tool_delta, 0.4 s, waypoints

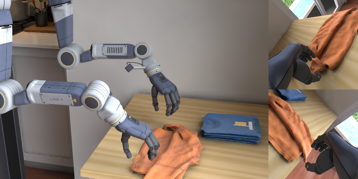R 9 617 1060, 5 100 1, 100 -5 5, 48, tips 15 16 124, 21 78 125, 4 78 126, -12 79 122, -27 81 109. L 101 617 1379, 3 100 -4, -66 5 75, 48, tips 15 -15 124, 21 -78 125, 4 -78 126, -13 -79 121, -27 -81 109. Base. Camera 707, 0 36 93, 100 1 0

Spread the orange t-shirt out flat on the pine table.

R545483502505499513501t500500500i500500500m500500500r500500500l500500500 L538506502495499463501t500500500i500500501m500500500r500500500l500500500 B500500500
